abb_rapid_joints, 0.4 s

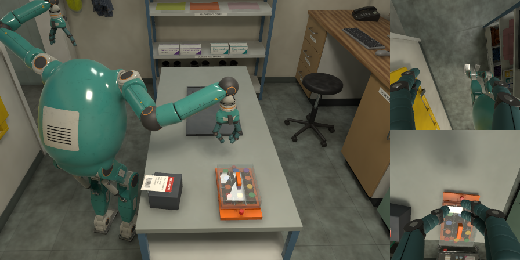R joints -59 45 96 83 86 -112 0, -110 -713 1018, -1 -4 -100, 45 -89 3, 20, tips 0 -19 146, 12 18 147, -12 18 146. L joints 159 102 -105 111 -60 108 -48, 376 355 1126, 0 0 -100, 0 -100 0, 126, tips 0 75 145, 12 -74 147, -12 -74 147. Torso joints 412. Base. Camera -1041 -847 1772, 77 22 -61, 27 -96 0
T_ROB_R: MoveAbsJ [-58.9,44.8,96.4,82.6,86.4,-111.7,0.5], vmax, fine, tool0;
T_ROB_R: g_MoveTo 20.0;
T_ROB_R: Set_thumb [0.0,-18.8,145.8];
T_ROB_R: Set_index [11.5,18.5,147.0];
T_ROB_R: Set_middle [-11.5,18.1,146.3];
T_ROB_L: MoveAbsJ [159.3,102.2,-104.9,111.1,-59.9,108.2,-48.2], vmax, fine, tool0;
T_ROB_L: g_MoveTo 126.1;
T_ROB_L: Set_thumb [0.0,75.1,145.5];
T_ROB_L: Set_index [11.5,-74.1,146.5];
T_ROB_L: Set_middle [-11.5,-74.1,146.5];
Set_torso [411.7];
Set_base [0.0,0.0,0.0];

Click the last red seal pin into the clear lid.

T_ROB_R: MoveAbsJ [-58.7,41.4,97.9,90.9,90.7,-115.0,6.6], vmax, fine, tool0;
T_ROB_R: g_MoveTo 20.3;
T_ROB_R: Set_index [11.5,18.6,147.7];
T_ROB_R: Set_middle [-11.5,18.0,146.4];
Set_base [-0.2,0.0,0.0];
